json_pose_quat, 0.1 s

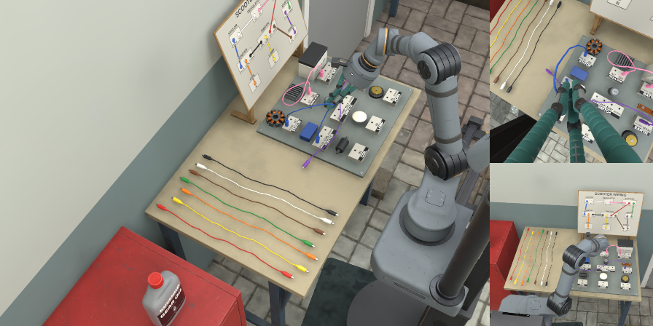R 490 -260 189, 41 29 -87, 88 -37 29, 7. Base. Camera 2 911 1653, 34 -46 -82, -85 -52 -6
{"arm": {"position": [0.490, -0.260, 0.189], "rotation": [0.002, 0.787, 0.559, 0.260], "gripper": 0.007}, "base": [0.000, 0.000, 0.000]}

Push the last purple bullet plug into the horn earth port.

{"arm": {"position": [0.477, -0.288, 0.193], "rotation": [0.032, 0.734, 0.626, 0.262], "gripper": 0.009}}
